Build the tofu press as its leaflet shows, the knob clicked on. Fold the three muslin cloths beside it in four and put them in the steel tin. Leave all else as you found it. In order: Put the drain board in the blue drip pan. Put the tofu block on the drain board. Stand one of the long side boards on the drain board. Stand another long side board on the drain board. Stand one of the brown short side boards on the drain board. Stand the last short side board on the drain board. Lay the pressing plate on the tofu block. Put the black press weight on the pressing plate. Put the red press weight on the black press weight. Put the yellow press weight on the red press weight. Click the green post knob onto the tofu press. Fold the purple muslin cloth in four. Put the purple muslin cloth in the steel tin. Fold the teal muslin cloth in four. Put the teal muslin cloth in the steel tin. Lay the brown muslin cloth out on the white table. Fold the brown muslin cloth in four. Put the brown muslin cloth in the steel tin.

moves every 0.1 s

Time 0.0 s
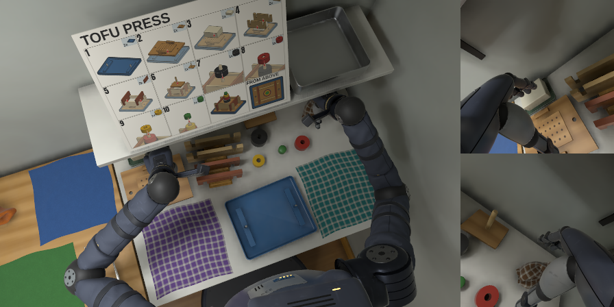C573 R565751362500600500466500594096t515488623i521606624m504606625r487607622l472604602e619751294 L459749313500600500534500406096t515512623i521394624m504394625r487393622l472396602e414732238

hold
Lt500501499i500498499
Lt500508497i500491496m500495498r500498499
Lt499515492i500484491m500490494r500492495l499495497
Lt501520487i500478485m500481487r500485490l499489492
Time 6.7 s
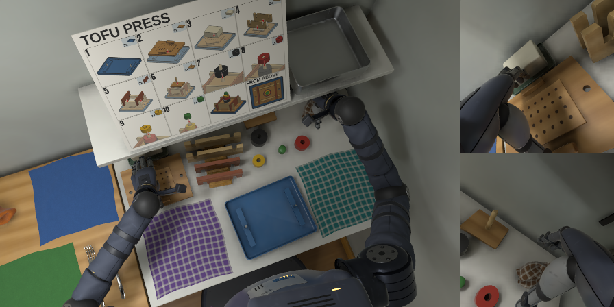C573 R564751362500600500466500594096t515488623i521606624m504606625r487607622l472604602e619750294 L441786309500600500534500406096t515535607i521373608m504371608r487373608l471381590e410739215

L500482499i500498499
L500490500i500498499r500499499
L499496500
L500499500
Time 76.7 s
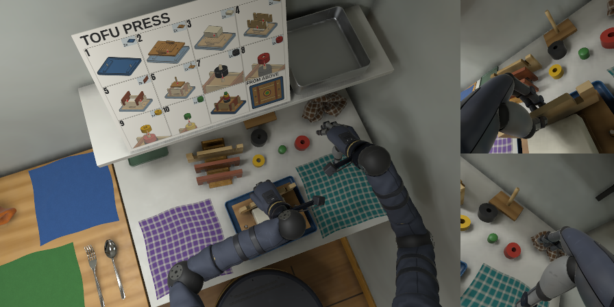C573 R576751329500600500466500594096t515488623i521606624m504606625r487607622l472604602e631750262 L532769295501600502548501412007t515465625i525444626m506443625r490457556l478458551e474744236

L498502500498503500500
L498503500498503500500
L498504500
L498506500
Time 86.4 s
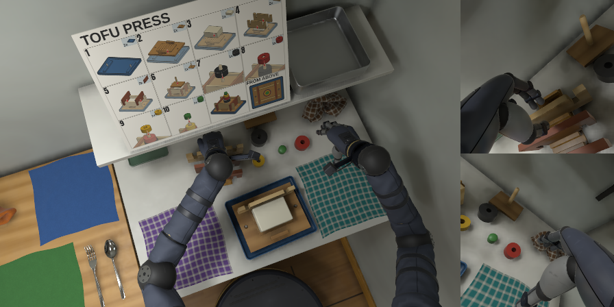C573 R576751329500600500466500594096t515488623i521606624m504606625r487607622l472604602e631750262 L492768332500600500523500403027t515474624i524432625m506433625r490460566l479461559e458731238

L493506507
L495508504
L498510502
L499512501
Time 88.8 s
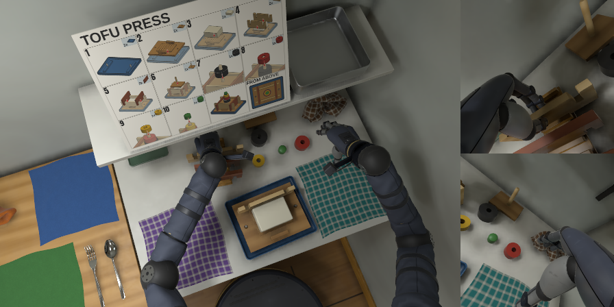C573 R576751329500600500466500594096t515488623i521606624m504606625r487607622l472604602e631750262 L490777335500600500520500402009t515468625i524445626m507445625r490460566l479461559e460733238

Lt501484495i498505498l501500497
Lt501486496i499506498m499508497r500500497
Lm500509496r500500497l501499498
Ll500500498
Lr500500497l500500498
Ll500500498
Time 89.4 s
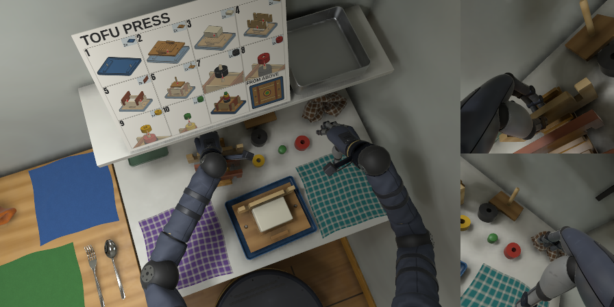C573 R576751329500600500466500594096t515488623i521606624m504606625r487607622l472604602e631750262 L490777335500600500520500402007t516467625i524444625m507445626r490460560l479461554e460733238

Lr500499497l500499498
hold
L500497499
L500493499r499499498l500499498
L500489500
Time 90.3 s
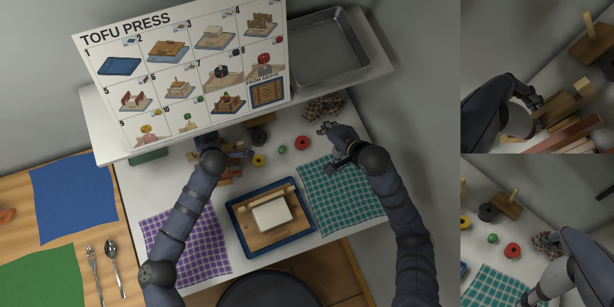C573 R576751329500600500466500594096t515488623i521606624m504606625r487607622l472604602e631750262 L490771335500600500520500402007t516467625i524444625m507445626r490458556l478459551e459730239

L500481499
L500479499
L501478499
L502479498
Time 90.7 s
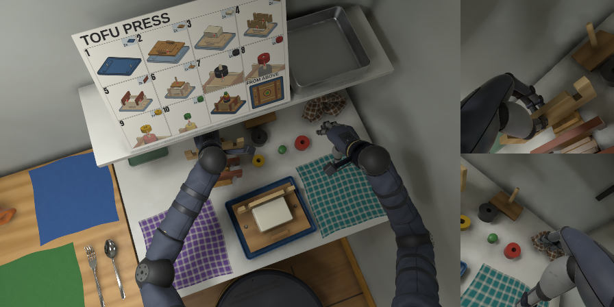C573 R576751329500600500466500594096t515488623i521606624m504606625r487607622l472604602e631750262 L490762334500600500520500402007t516467625i524444625m506445625r490457556l478459551e458727240

L504481496500499500500
L509487490500498500500
L514491484500497500500e497500498
L519494480500497500500e498502498
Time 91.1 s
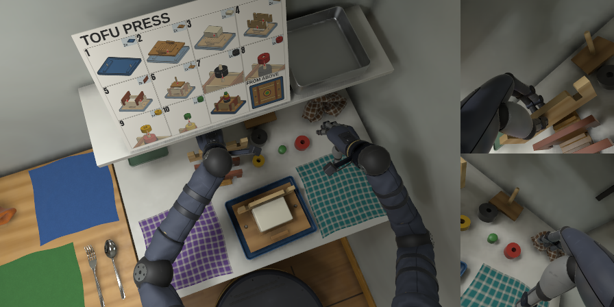C573 R576751330500600500466500594096t515488623i521606624m504606625r487607622l472604602e631750262 L493755330500600500523500403007t516467625i524444625m506445625r490457556l478459551e457726240

L522495478499497500500e500503498
L523496476499496500500
L523495476500496500500
L523494476500496500500
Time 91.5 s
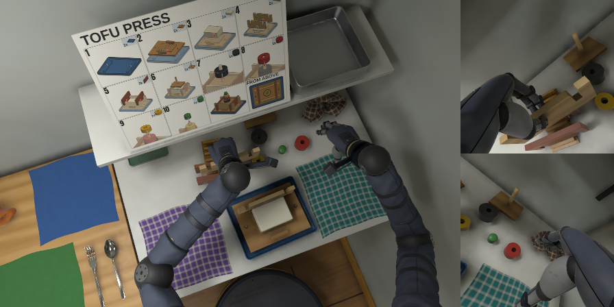C573 R576751330500600500466500594096t515488623i521606624m504606625r487607622l472604602e631750262 L503753320500600500528501404007t516467625i524444625m506445625r490457556l478459551e457728239

L523494476499496500500
L523496475499497500500
L523497475499497500500e506503501
L522497475500497500500e502494504
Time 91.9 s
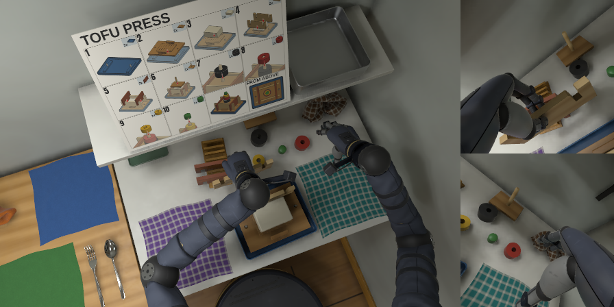C573 R576751330500600500466500594096t515488623i521606624m504606625r487607622l472604602e631750262 L513752310500600500533500406007t516467625i524444625m506445625r490457556l478459551e460730239

L521497474500498500500e498487505
L519498473e497484506
L519499473499499500500e499482507
L519500472e499480507
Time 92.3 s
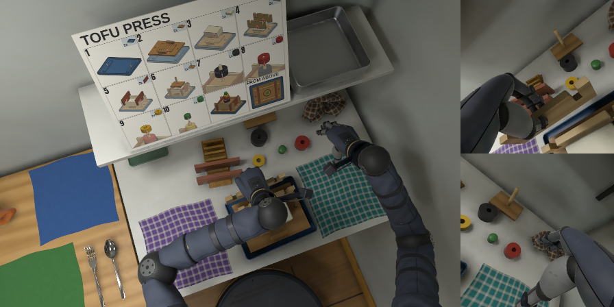C573 R576751329500600500466500594096t515488623i521606624m504606625r487607622l472604602e631750262 L522751298500600500535501406007t516467625i524444625m506445625r490457556l478459551e460724242

L520499472499499500500e502479508
L520500472t500487496i499505498l500499500e505478509
L519500473500499500500e507478509
L518499473500498500500e509478509
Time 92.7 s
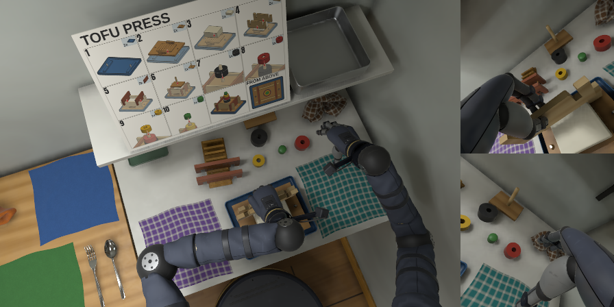C573 R576751329500600500466500594096t515488623i521606624m504606625r487607622l472604602e631750262 L530751286499600501537501407007t516467625i524444625m506446625r490457556l478458551e461715245

L519499473e511479509
L518500474499499500500e513481508
L516501477e513483507
L513502482e512484506
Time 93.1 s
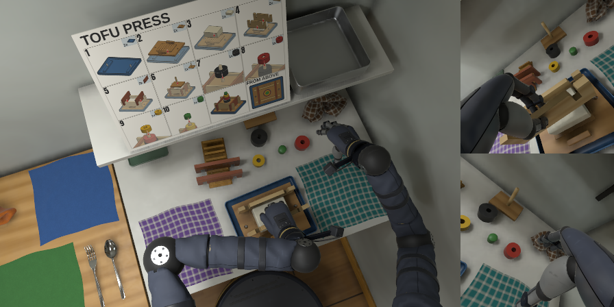C573 R576751329500600500466500594096t515488623i521606624m504606625r487607622l472604602e631750262 L538751275500600500539500408007t516467625i524444625m506446625r490457556l478458551e467706249

L510505486e512484505
L507508490e508492503
L504510494499499499500
L502513497
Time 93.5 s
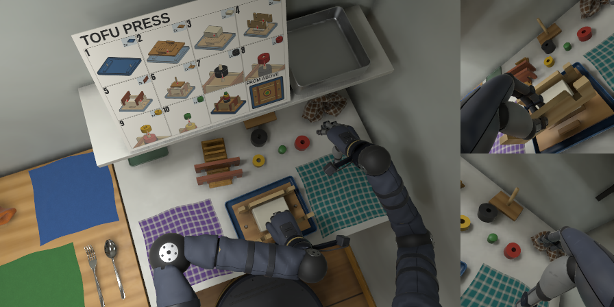C573 R576751330500600500466500594096t515488623i521606624m504606625r487607622l472604602e631750262 L541755271500600500539500408007t516467625i524444625m506446625r490457556l478458551e470703250

L500516499500500500500
L500517500
L500517501t499487495
L500515500
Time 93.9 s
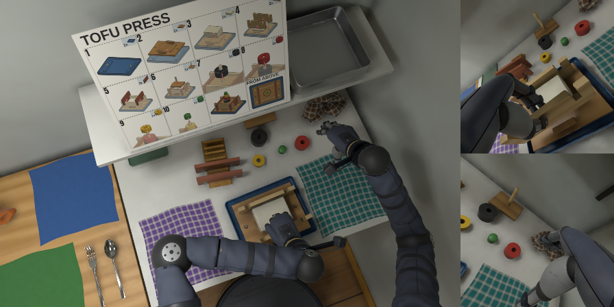C573 R576751330500600500466500594096t515488623i521606624m504606625r487607622l472604602e631750262 L541762271500600500539500408007t516467625i524444625m506446625r490457556l478458551e471708250

L500512500
L500509500
L500506500
hold
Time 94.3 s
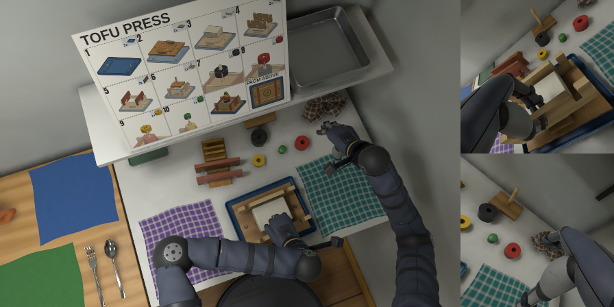C573 R576751329500600500466500594096t515488623i521606624m504606625r487607622l472604602e631750262 L541766271500600500539500408007t515467624i524444625m506446625r490457556l478458551e471710250

L500500500
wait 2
L499500500500501500500
L499500501500502501500
L499500502500503501500
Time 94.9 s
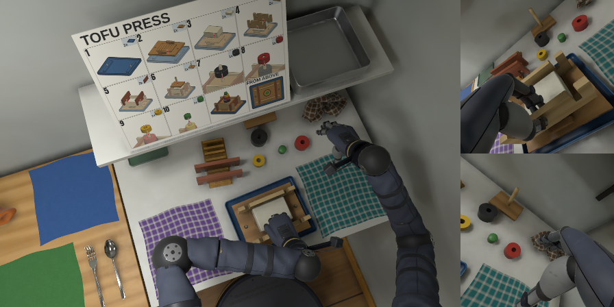C573 R576751329500600500466500594096t515488623i521606624m504606625r487607622l472604602e631750262 L541767271499600500538500407007t515467624i524444625m506446625r490457556l478458551e471710249

L500500502
L500501501500502501500
L500501501500502501500
L500502501
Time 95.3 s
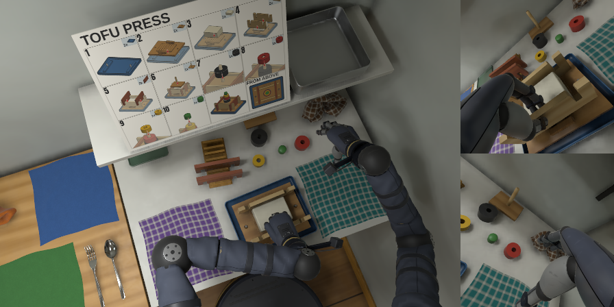C573 R576751329500600500466500594096t515488623i521606624m504606625r487607622l472604602e631750262 L541767272498600500535500406007t515467624i524444625m506446625r490457556l478458551e470709250

L499502500
hold
hold
hold
L500501500
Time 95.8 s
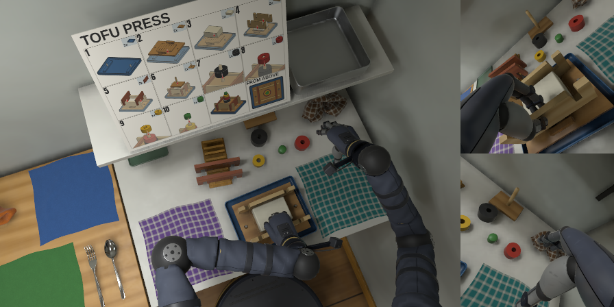C573 R576751329500600500466500594096t515488623i521606624m504606625r487607622l472604602e631750262 L541768272498600500534500406007t515467624i524444625m506446625r490457556l478458551e470710249

L500503500
L500503500
L500503500e499499500
L500503499e499499500
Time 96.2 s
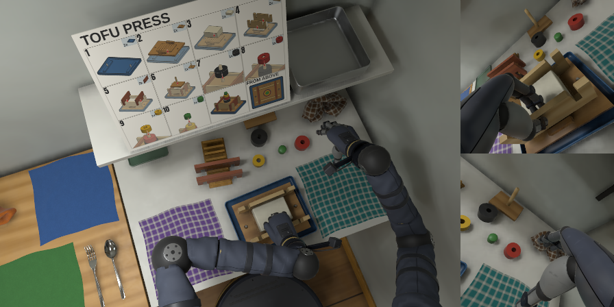C573 R576751330500600500466500594096t515488623i521606624m504606625r487607622l472604602e631750262 L541769272498600500534500406007t515467624i524444625m506446625r490457556l478458551e470710249

L500503499e501498501
L500503499e500502500
L500502500e501501500
L500503500
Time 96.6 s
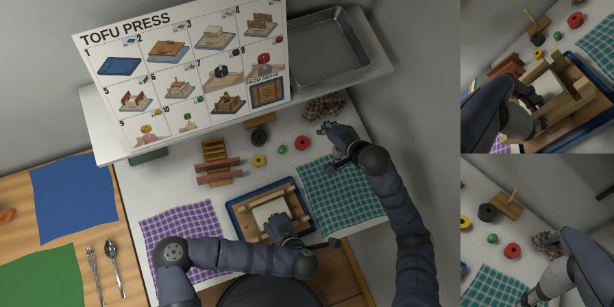C573 R576751330500600500466500594096t515488623i521606624m504606625r487607622l472604602e631750262 L541771272498600500535500406007t515467624i524444625m506446625r490457556l478458551e470710249

L500503500
L500503500
L500502500
L500501499
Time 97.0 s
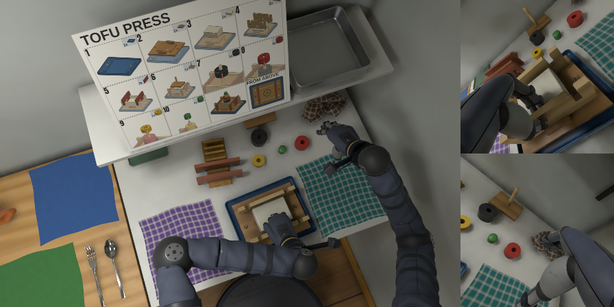C573 R576751329500600500466500594096t515488623i521606624m504606625r487607622l472604602e631750262 L541772272498600500535500406007t515467624i524444625m506446625r490457556l478458551e471711249

hold
hold
L500500500
Lt499490498i499503499m500507497
Lt500497499i500501500m500502499
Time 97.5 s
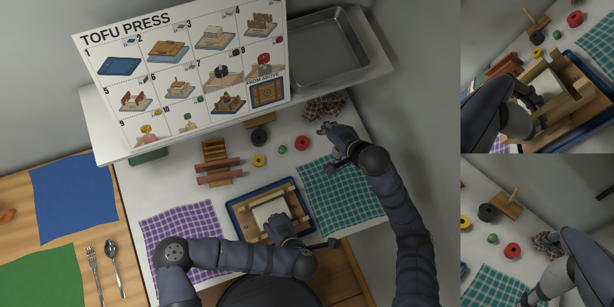C573 R576751329500600500466500594096t515488623i521606624m504606625r487607622l472604602e631750262 L541772272498600500535500406007t515468624i524444625m506446625r490457556l478458551e471711249

Lt500501500i500499500m500499500
Lt500502500i500498500m500498500
Li500498500m500498500
hold
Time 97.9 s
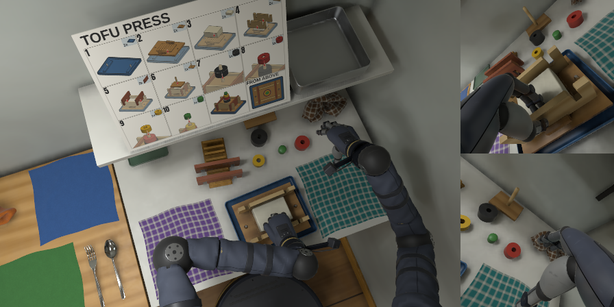C573 R576751329500600500466500594096t515488623i521606624m504606625r487607622l472604602e631750262 L541772272498600500534500406013t515470624i524442625m506443625r490457556l478458551e471711249

Lt500501500i500498500m500498500
Li500498500
Lt500499500i500497500m500495500r500501502l500500503
Lt500498500m500496500r500502506l501502505
Lt500500499i500496500m500495500r500502504l501503506
Lt500501500r500502506
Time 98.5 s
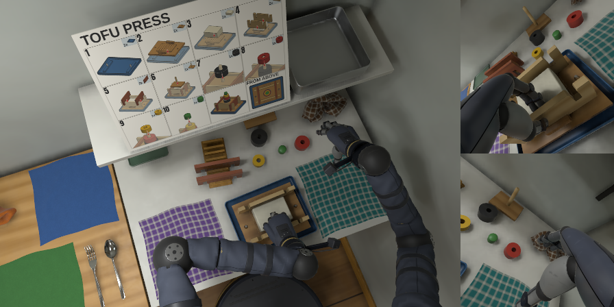C573 R576751329500600500466500594096t515488623i521606624m504606625r487607622l472604602e631750262 L541772272498600500534500406015t515469624i524439625m506439625r490459560l478459554e471711249

L500498500t500503500i500496500m500496500r500501505l501501503
L500495500l500500502
L500493500t500503500i500497500m500497500l500500502
L499492500m500498500r500500501
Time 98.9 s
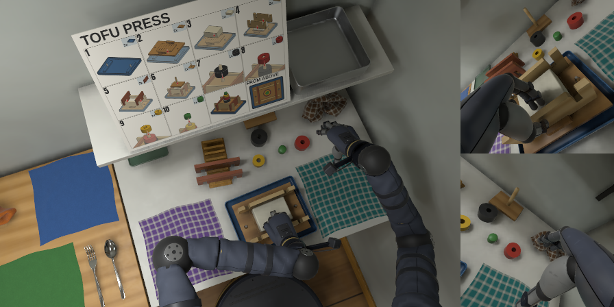C573 R576751329500600500466500594096t515488623i521606624m504606625r487607622l472604602e631750262 L541770272498600500534500406023t515472624i524434625m506434625r490460565l478461559e471710249

L499490500i500498500
L500488500
L500489499
L500493499
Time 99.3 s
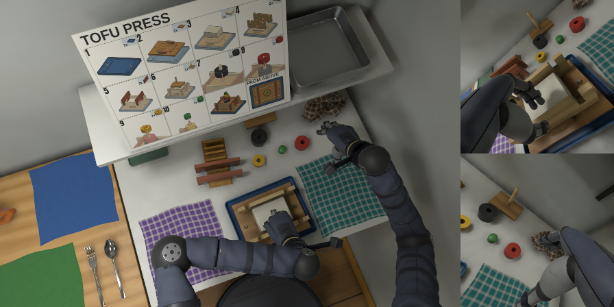C573 R576751329500600500466500594096t515488623i521606624m504606625r487607622l472604602e631750262 L541766272498600500534500406025t515473624i524433625m506433625r490460566l478461559e470708250

hold
hold
hold
L498499503
L496499507
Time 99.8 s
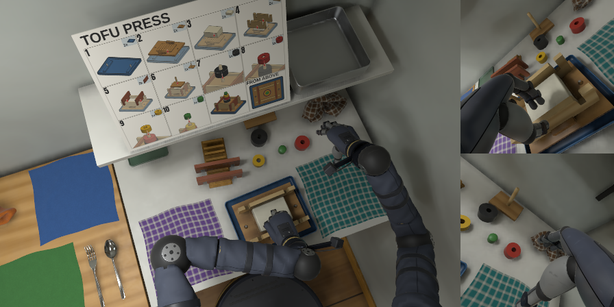C573 R576751329500600500466500594096t515488623i521606624m504606625r487607622l472604602e631750262 L541765272498600500534500406026t515473624i524433625m506433625r490460566l478461559e470708250

L493498510
L491498513
L489497516
L487497518e487492497
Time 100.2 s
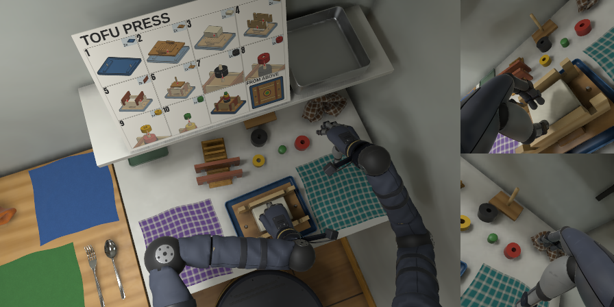C573 R576751329500600500466500594096t515488623i521606624m504606625r487607622l472604602e631750262 L537764278498600500535500406026t515473624i524433625m506433625r490460566l478461559e466707249

L483498521500501500500
L480499524
L477500526501502499500
L474502527501502499500
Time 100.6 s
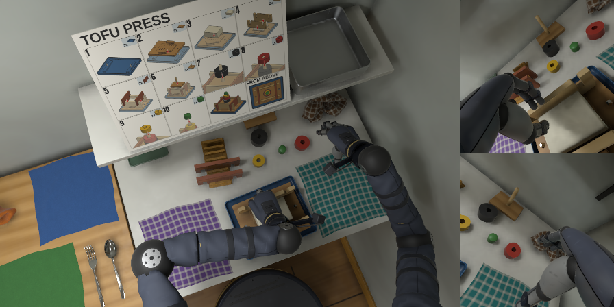C573 R576751329500600500466500594096t515488623i521606624m504606625r487607622l472604602e631750262 L529764288498600500533500406026t515473624i524433625m506433625r490460566l478461559e459704246

L472503527500503500500e480497491
L472503527500503500500e483495492
L472503528500503499500e484496492
L472503528500503499500
